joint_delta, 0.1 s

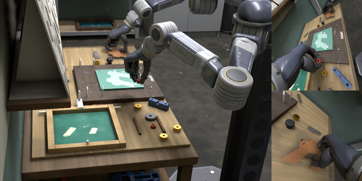R joints 100 86 -107 115 56 -45 39, 401 -407 16, 0 -1 -100, 98 -18 0, 17, tips 17 23 106, 17 68 108, 7 44 73, -9 40 65, -21 39 58. L joints 52 80 -81 116 83 -64 3, 408 78 109, 0 0 -100, -50 87 -1, 11, tips 15 -32 124, 24 -59 126, 6 -57 125, -10 -41 60, -21 -40 54. Torso joints 506. Base. Camera 733 1335 727, -22 -86 -46, -97 22 5

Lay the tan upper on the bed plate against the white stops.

R491522526521520476518485t500504499i501496499m500500497r500500497l501500498 L539491503504519493460489t501496499i499504499m500501499r500500500l500500500 T501 B500500500
